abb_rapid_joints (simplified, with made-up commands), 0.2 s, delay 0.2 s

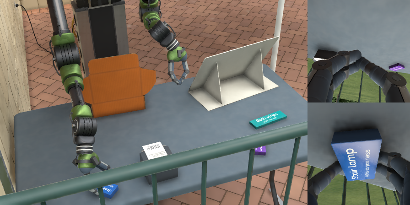R joints 1 26 47 -26 -31 -108, 717 -216 762, 32 30 -90, -69 73 0, 50, tips 0 -33 145, 12 34 146, -12 34 147. L joints -10 -31 135 -38 -80 -72, 384 230 926, 53 -13 -84, 8 99 -10, 0, tips 0 4 145, 12 -5 146, -12 -5 146. Torso joints 675. Base. Camera 1820 -329 1876, -79 24 -57, 32 95 -5
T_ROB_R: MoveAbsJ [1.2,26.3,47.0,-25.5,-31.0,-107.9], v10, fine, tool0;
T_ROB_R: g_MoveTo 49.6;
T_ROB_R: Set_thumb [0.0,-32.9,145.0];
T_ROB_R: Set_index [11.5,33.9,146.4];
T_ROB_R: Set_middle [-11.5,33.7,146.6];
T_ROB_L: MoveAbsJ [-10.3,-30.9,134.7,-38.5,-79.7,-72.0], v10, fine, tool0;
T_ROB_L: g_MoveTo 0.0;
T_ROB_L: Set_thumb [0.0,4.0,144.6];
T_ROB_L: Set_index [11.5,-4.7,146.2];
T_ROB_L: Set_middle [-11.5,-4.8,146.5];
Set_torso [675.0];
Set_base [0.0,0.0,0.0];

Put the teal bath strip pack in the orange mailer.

T_ROB_R: MoveAbsJ [1.2,24.7,52.8,-23.2,-34.6,-110.8], v150, fine, tool0;
T_ROB_R: g_MoveTo 34.6;
T_ROB_R: Set_thumb [0.0,-20.9,142.9];
T_ROB_R: Set_index [11.5,21.1,144.5];
T_ROB_R: Set_middle [-11.5,21.9,144.7];
T_ROB_L: MoveAbsJ [-10.3,-31.0,134.8,-38.5,-79.7,-72.0], v10, fine, tool0;
T_ROB_L: Set_thumb [0.0,2.6,143.8];
T_ROB_L: Set_index [11.5,-2.9,145.3];
T_ROB_L: Set_middle [-11.5,-2.6,145.7];
